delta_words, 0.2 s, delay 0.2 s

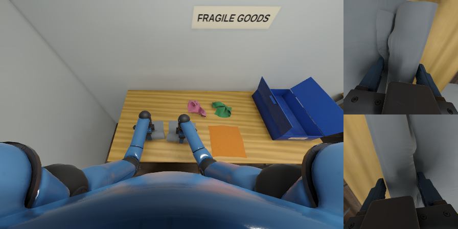R 76 868 326, -2 98 -19, 8 19 98, 67. L -173 865 350, 2 98 -19, 10 -19 -98, 67. Base. Head 0 58. Camera 902, 0 85 53, 100 0 0

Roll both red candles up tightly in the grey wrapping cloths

R right 0 tipaway 16 tipright 2 L down 1 near 1 tipaway 16 tipleft 2 close 1 B500500500
